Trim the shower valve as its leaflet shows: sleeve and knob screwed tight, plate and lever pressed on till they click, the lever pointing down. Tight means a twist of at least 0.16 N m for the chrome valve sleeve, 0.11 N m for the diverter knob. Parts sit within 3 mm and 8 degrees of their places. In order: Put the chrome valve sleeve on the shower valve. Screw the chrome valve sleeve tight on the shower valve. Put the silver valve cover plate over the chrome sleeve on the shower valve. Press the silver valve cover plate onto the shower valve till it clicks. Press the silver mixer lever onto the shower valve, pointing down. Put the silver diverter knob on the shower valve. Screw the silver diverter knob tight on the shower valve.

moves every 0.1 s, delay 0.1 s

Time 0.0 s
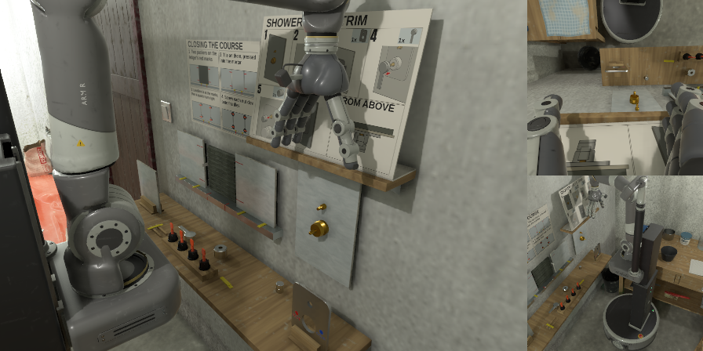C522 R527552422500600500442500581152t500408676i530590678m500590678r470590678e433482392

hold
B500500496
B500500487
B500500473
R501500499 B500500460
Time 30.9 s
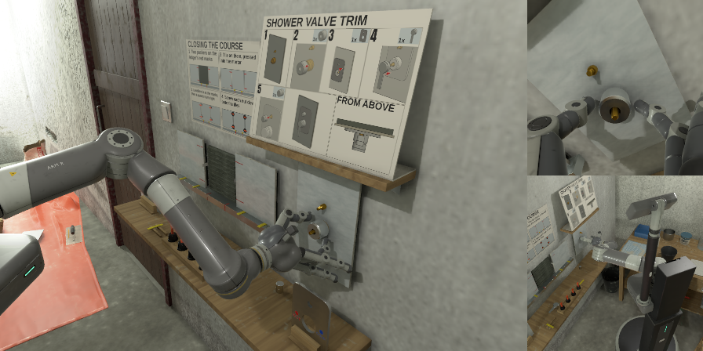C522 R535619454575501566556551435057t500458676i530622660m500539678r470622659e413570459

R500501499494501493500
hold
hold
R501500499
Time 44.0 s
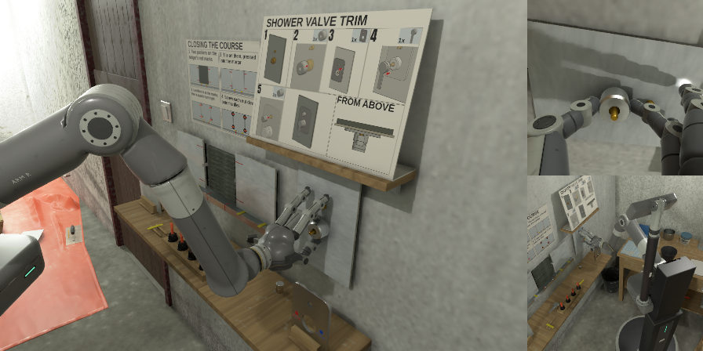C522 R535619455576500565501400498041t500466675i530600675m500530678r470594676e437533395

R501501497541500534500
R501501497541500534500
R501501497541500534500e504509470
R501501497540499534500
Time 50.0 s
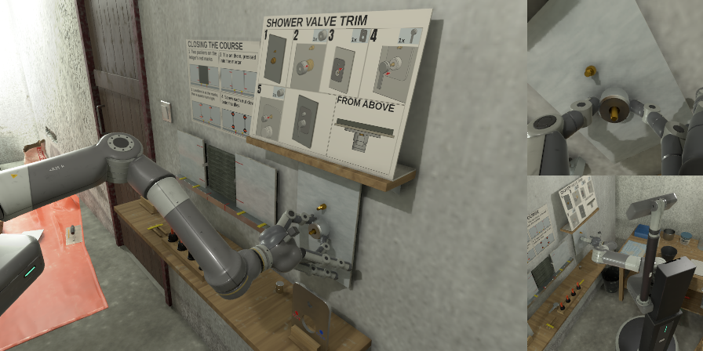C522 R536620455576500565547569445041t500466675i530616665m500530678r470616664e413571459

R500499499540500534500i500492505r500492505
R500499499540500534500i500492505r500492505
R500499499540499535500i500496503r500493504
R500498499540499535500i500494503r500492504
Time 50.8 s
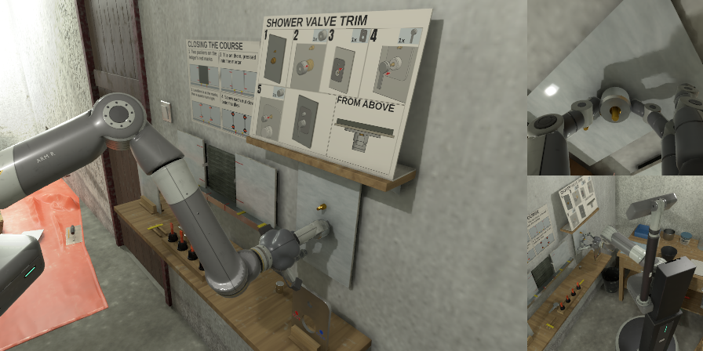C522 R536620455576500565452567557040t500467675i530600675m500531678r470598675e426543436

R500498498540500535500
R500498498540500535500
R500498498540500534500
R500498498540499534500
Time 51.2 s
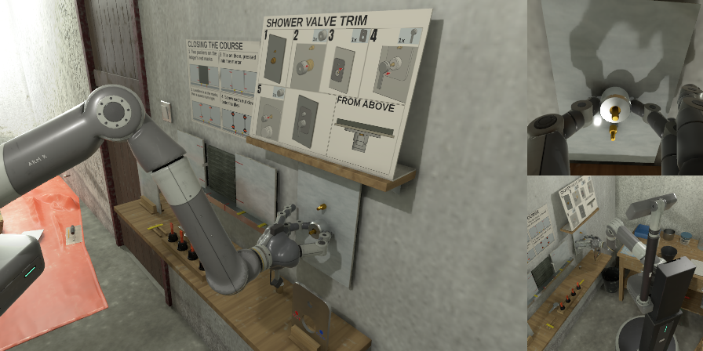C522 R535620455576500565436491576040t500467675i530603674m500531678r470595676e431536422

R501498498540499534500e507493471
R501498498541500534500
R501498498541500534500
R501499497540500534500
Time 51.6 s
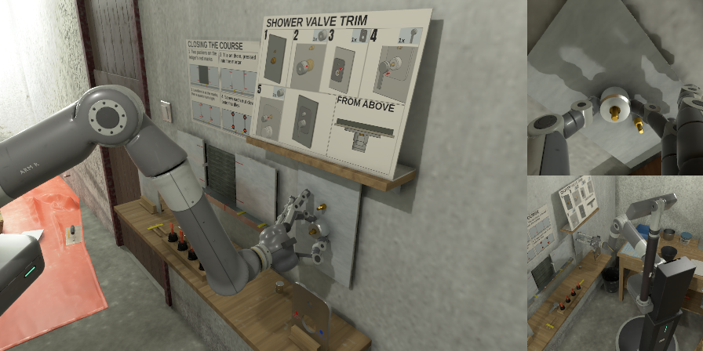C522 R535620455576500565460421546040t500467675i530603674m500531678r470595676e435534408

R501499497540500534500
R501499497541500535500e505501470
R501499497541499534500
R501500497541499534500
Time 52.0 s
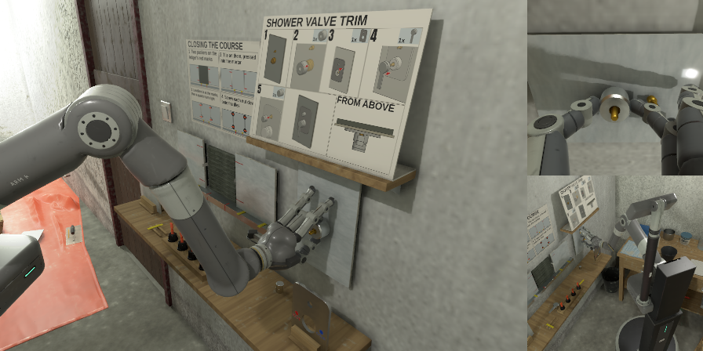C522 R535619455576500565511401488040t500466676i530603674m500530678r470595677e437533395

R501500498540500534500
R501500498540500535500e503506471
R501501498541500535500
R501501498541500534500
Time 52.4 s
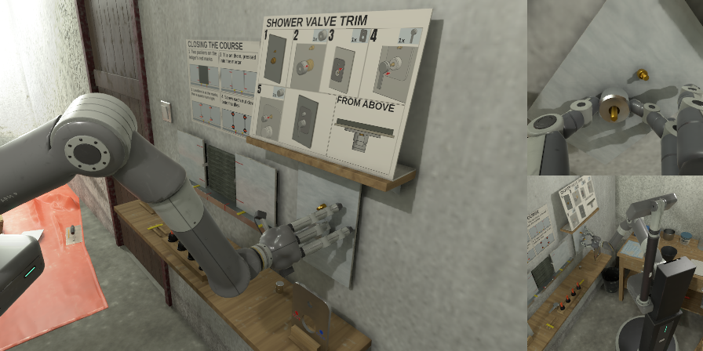C522 R536619455576500565554445437040t500466676i530603674m500530678r470595677e439535381

R500501498540500534500
R500501498538500532500e502514471
R500500498524500520500
hold
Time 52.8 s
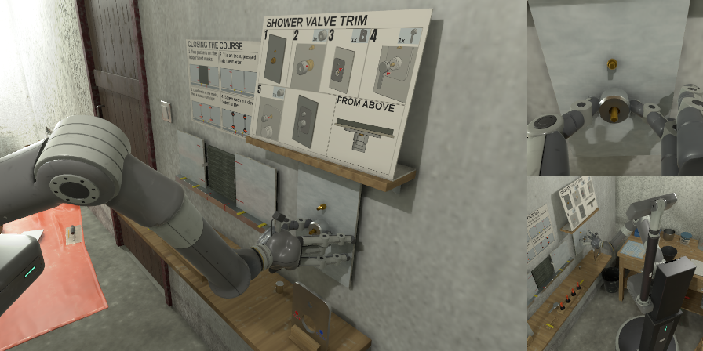C522 R536619455576500565564515425040t500466676i530603674m500530678r470595677e440541367

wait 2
Rt500511497i500503498m500484495
R499504499499500500500t500501500i500501500m500499500
R499504499498500499500t500498500m500501500
R500504500495500496500t500497500m500502500
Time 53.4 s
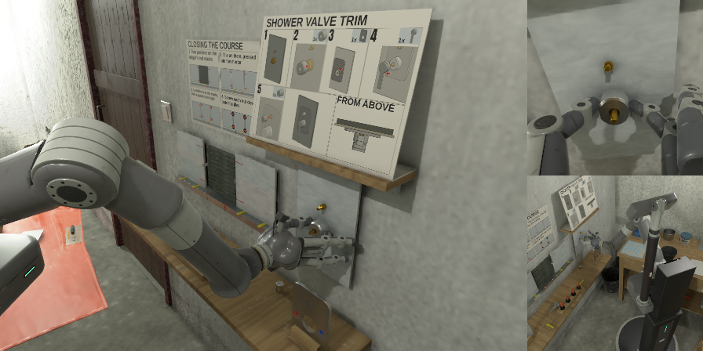C522 R536618455576500565564519425041t500466676i530602674m500530678r470595677e440541366

R500503500482500485500t500497500m500503500
R500502500471500476500t500494500i500506496m500508500r500509496
R499501500479500483500t500494500i500513491m500507500r500517491
R500500500493500494500i500516488r500521487
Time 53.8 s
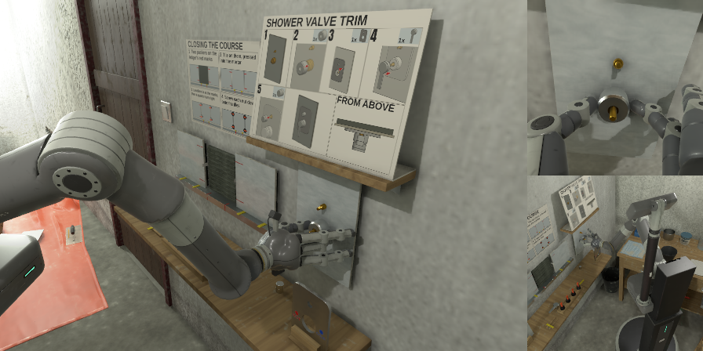C522 R536619455576500565564486425050t500461676i530604673m500534678r470596676e440539371

Rt500499500i500512491r500518487
Rt500501500i500510492r500512491
Ri500506495r500509493
Ri500504496
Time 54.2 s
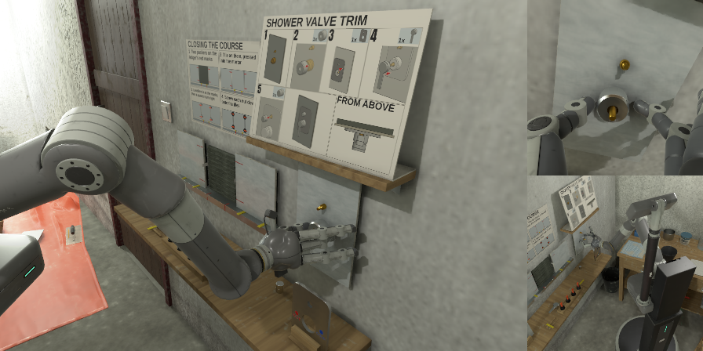C522 R536619455576500565563478426058t500458676i530620661m500539678r470619662e440539372

R499501500r500503497
Ri500503497
Ri500503497
Ri500503497r500504497
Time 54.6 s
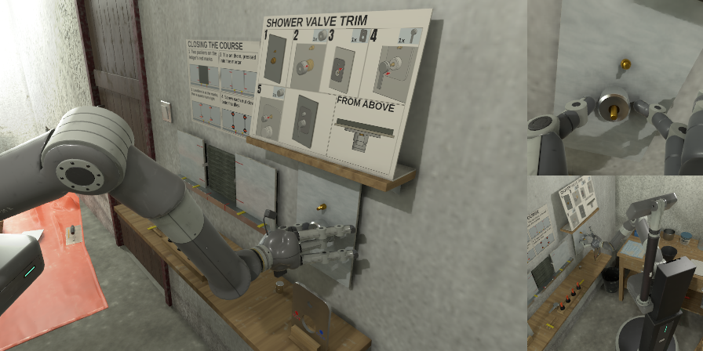C522 R536619455576500565564478426057t500458676i530620661m500539678r470622659e440539372

Ri500503497r500503497
Ri500503497r500503497
Rt500505500i500506495m500495500
hold
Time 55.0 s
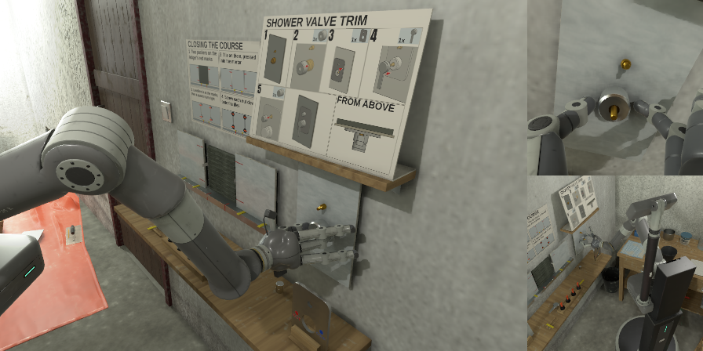C522 R536619455576500565564478426057t500458676i530619662m500539678r470624657e440539372

Rt500505500m500495500
Rt500505500m500495500
Rt500505500m500495500
Rt500501500m500495500
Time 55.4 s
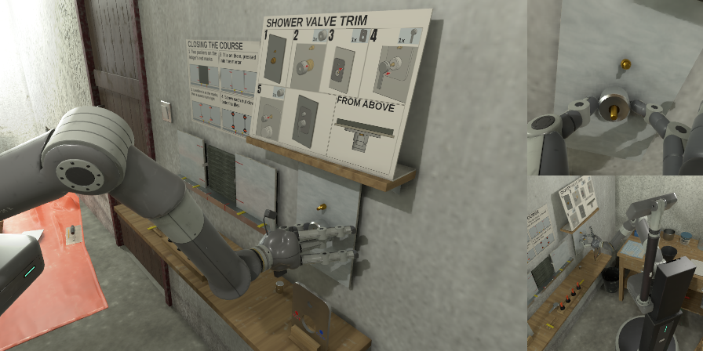C522 R536619455576500565564478426047t500463676i530624657m500533678r470624657e440539372

Rt500501500m500499500
Rt500509497i500498501m500487496r500497503
Rt500518495i500495505m500476492r500493506
Rt500523493i500491507m500468488
R500500500504500504500i500491507r500492506
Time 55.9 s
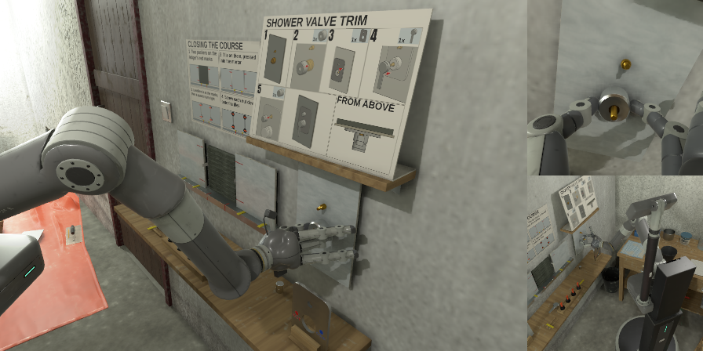C522 R536619455576500565564478426042t500465676i530621661m500530678r470622659e440539372

R500500500513500512500t500522493i500492506m500468488r500492506
R500499500520500517500i500492505r500492506
R500501499521500519500i500492505r500492505e500507485
R500503500517500515500i500493504r500492505
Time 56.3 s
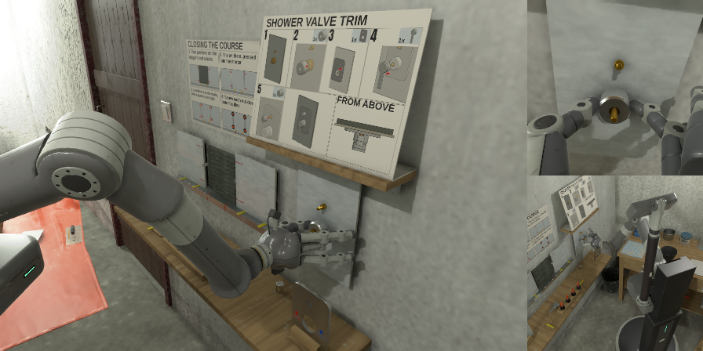C522 R536619455576500565565499424040t500466676i530611668m500530678r470613667e440540369

Ri500492505r500492505
Ri500493504r500492505
hold
hold
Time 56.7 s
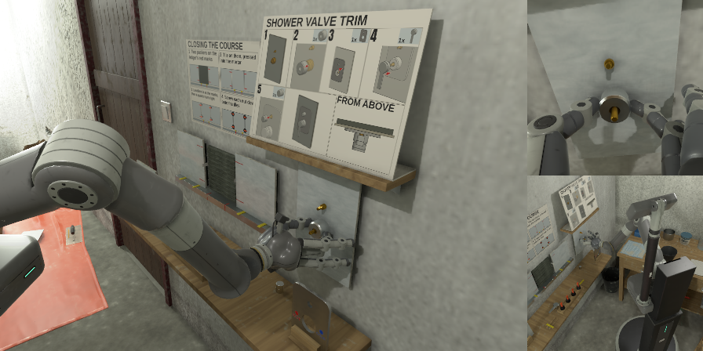C522 R536619455576500565564518425040t500466675i530602674m500530678r470603673e440542366

R499500499t500511497i500500499m500483495r500499500
Rt500501500i500502499m500499500r500503498
R499501499t500498500i500502499m500501500r500503498
R498500498t500497500m500502500
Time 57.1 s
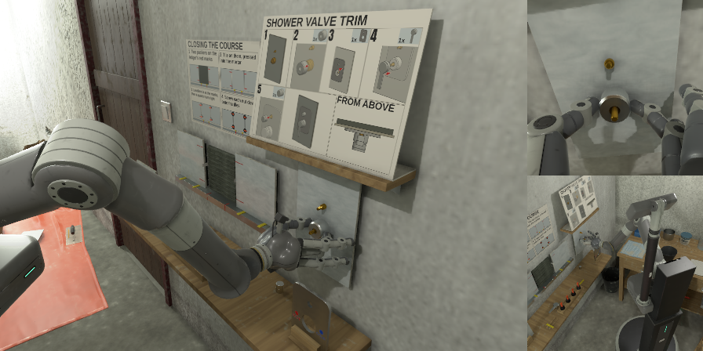C522 R535619455576500565564518425043t500465676i530601674m500531678r470601674e440542366

R496500496t500497500m500503500
R492499493499500499500t500492500i500507496m500508500r500507496
R483500485497500497500t500485500i500515491m500516500r500514491
R476503477496499497500t500478500i500516489m500523500r500516489
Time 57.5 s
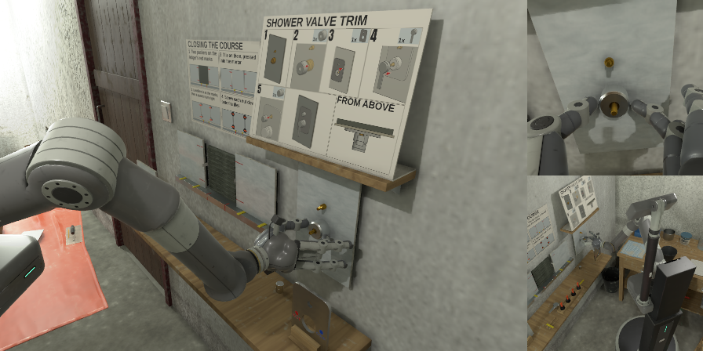C522 R533619452576500565564517425054t500460676i530605672m500537678r470606671e440541364

R473508469496499496500t500473500i500512491m500526500r500514490e492494482
R474516464495500495500t500473500i500505496m500527500r500509492e494499480
R479526462496500496500t500470500m500527500r500506495e498511478
R485533461498499497500t500480499i500505496m500519499e502522477
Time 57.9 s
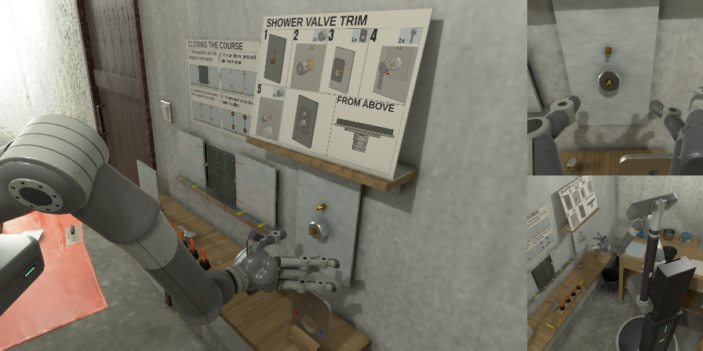C522 R521625438576500565564507424113t500431677i530617664m500568679r470621660e436538357

R492540462498499498500t500488499i500505496
R497544467i500505495
R502548475498500499500
R507548483498500498500i500505496m500501500
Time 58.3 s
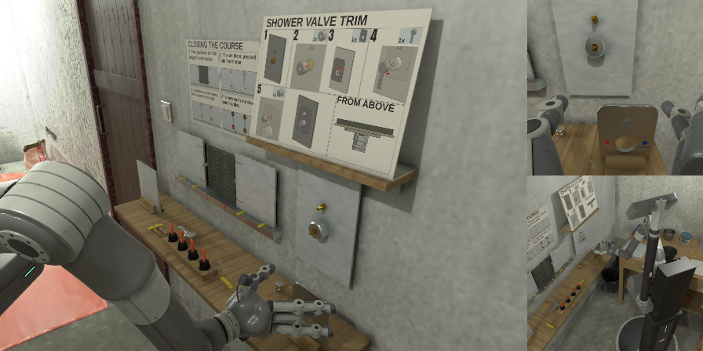C522 R518643423576500565565504424143t500416676i530621661m500582678r470624657e438550347

R510544491498500498500i500503497e510540503
R510537497
R508525500i500505496
R505516500499501500500i500503497
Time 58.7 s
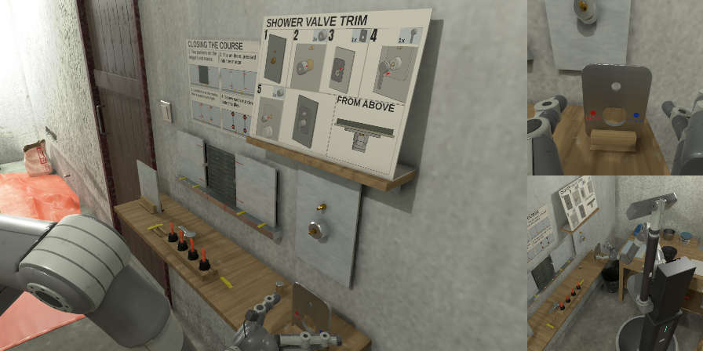C522 R523661420575500566566501425145t500415676i530620662m500583678r470624657e442569347

R502507500
Ri500505496
Ri500503497
hold
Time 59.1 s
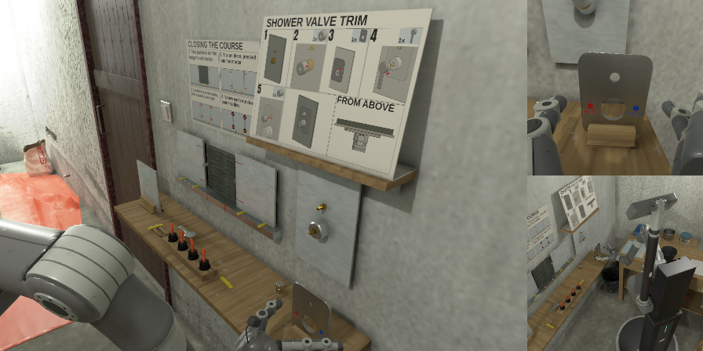C522 R524663420576500565565500424145t500415676i530621661m500583678r470624657e443573348

Ri500504496
Ri500505496
R501500501
R503500503i500505496
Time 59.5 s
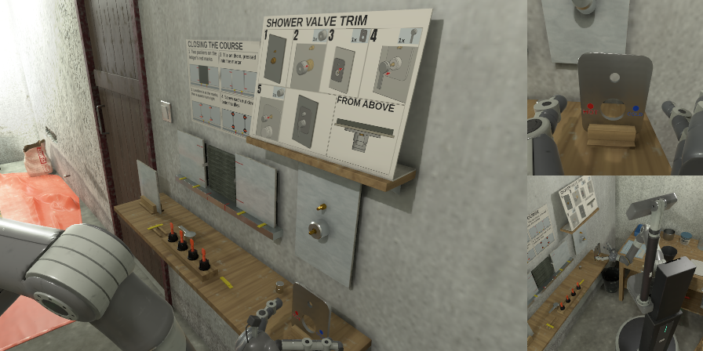C522 R524663420576500565565500424145t500415676i530622660m500583678r470624657e443572348

R507500506i500502498
R510500510
R510501510
R508501508i500502498
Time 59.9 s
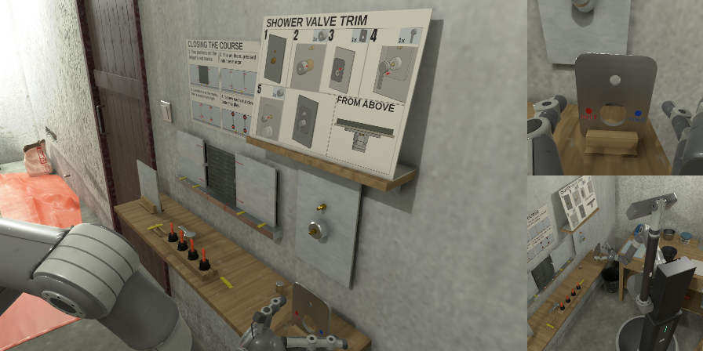C522 R527663423576500565565500424145t500415676i530623659m500583678r470624657e444573350

R505500504
Ri500503497
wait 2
Rt500505500i500502498m500494500
hold
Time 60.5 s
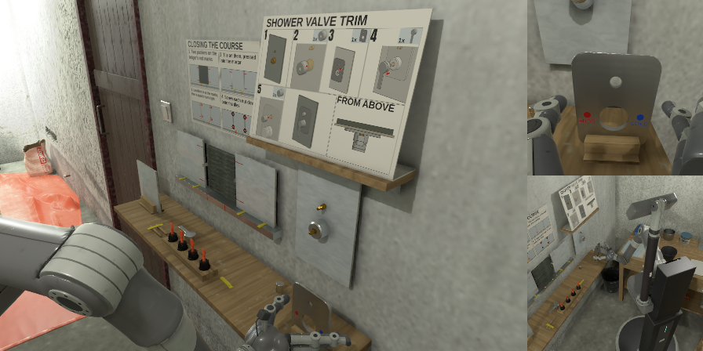C522 R529664424576500565565500424145t500415676i530622659m500583678r470624657e444574352

Rt500505500m500495500
Rt500503500m500495500
Rt500502500m500495500
Rt500502500m500495500
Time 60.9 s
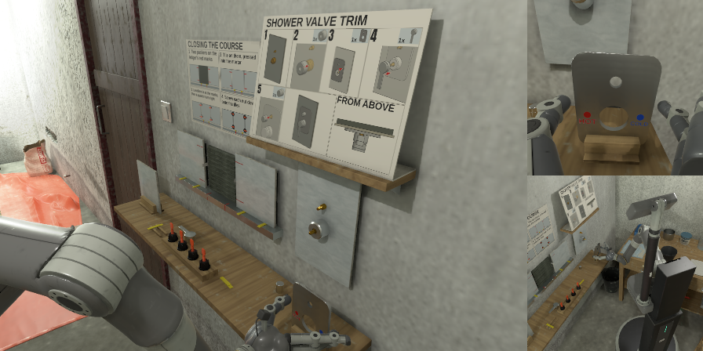C522 R529664424576500565565500424131t500421676i530621660m500575678r470624657e444574352

Rt500503500m500495500
Rt500504500m500495500
Rt500504500m500495500
Rt500504500m500494500
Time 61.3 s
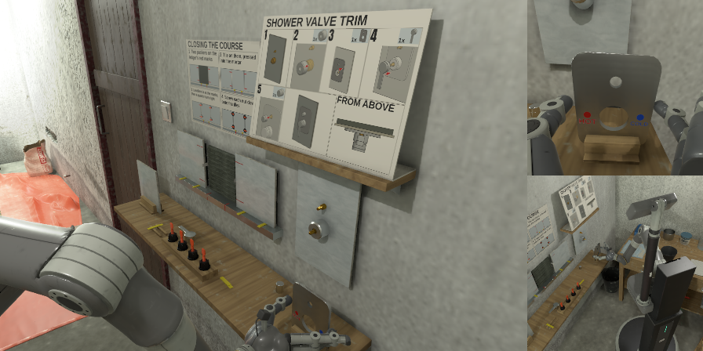C522 R529664424576500565565500424122t500424676i530621660m500569678r470624657e444574352

Rt500503500m500499500
Rt500503500
Rm500492501
Rt500512502i500499500m500476501r500497503
Rt500522502i500496503m500461498r500493506
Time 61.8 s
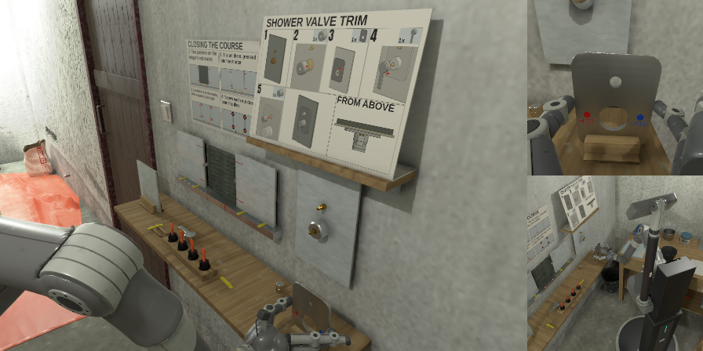C522 R529664424576500565565500424117t500427676i530621660m500567678r470624657e444574352

Rt500526502i500493505m500460497r500493506
R500497501t500528501i500494504m500459496r500492506
R500493501t500528500i500496503r500492506
R500484500r500492506
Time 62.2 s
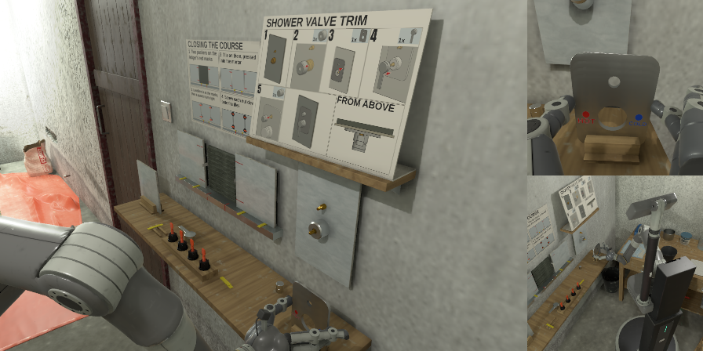C522 R529663425576500565565500424113t500428677i530608670m500564678r470616665e444574352

R500474500i500501499r500492505
R500465502r500492505e496466502
R500458505
R498453512r500494504
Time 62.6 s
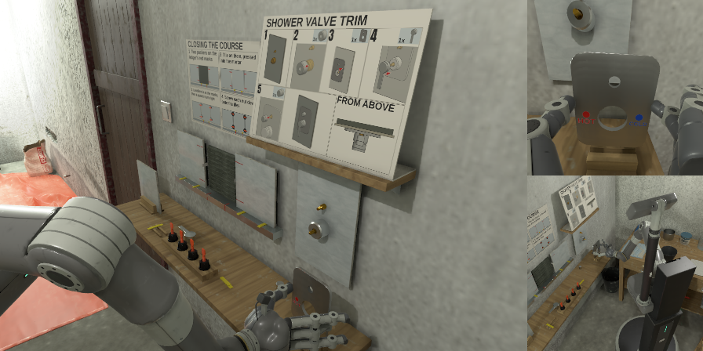C522 R529651425576500565565500424113t500428676i530604672m500564678r470606671e443564352

R496451519
R495450525e490457513
R494449531i500505497r500500499
R496453534
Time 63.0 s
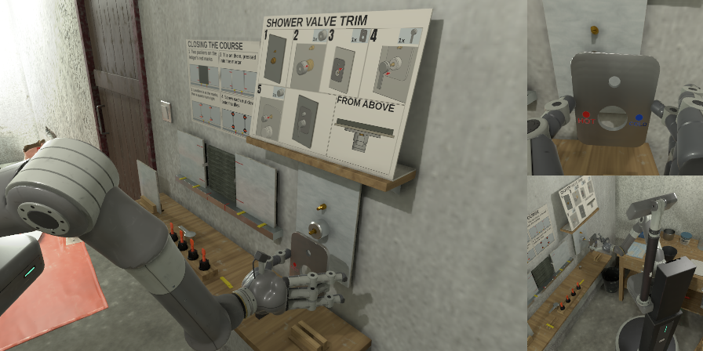C522 R527629434576500565565500424113t500428676i530603673m500564678r470601674e439545355

R501462531r500500499
R506473526r500496502
R509484521r500494503
R510492514
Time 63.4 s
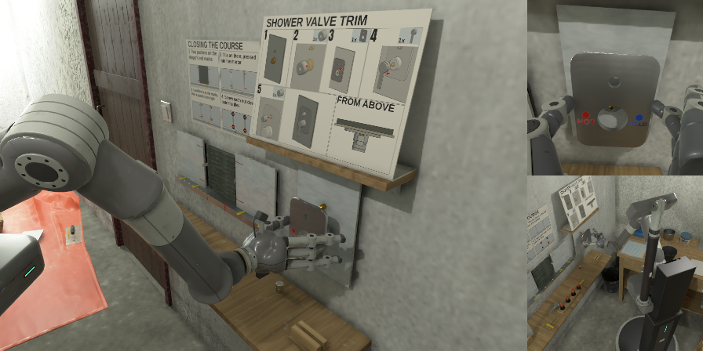C522 R528615447576500565565500424113t500428676i530608671m500564678r470600674e435533362

R508496509
R505499504
hold
hold
